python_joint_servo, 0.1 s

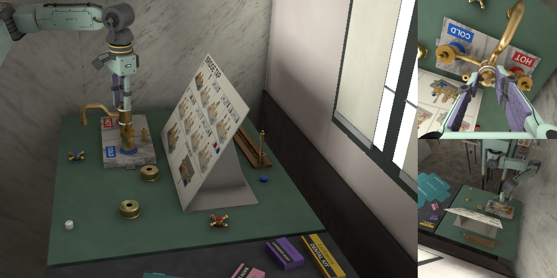R joints -89 98 78 120 -103 -96 -53, 586 192 896, 0 0 -100, -35 94 0, 30. Torso joints 618. Base. Camera 504 -1125 1456, 22 86 -46, 97 -24 2
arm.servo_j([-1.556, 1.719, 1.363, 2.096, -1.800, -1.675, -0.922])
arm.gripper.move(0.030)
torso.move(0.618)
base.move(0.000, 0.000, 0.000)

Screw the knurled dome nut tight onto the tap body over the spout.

arm.servo_j([-1.548, 1.677, 1.341, 2.097, -1.776, -1.714, -0.452])
arm.gripper.move(0.020)
